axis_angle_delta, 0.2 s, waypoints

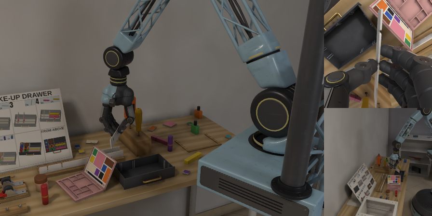R 654 46 195, 5 -1 -100, 87 49 3, 0, tips 0 -11 176, 30 10 178, 0 10 178, -30 10 178. Base. Camera -289 972 782, 58 -73 -36, -78 -63 3

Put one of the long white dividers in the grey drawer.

position: -5.1 -2.8 0.5; rotation: 0.03 -0.07 -1.00 32.7; gripper: 0.1; thumb: 0.0 1.1 -0.5; index: 0.0 -0.5 -0.2; middle: 0.0 -0.4 -0.2; ring: 0.0 -0.6 -0.2
base: 0.1 0.0 0.0
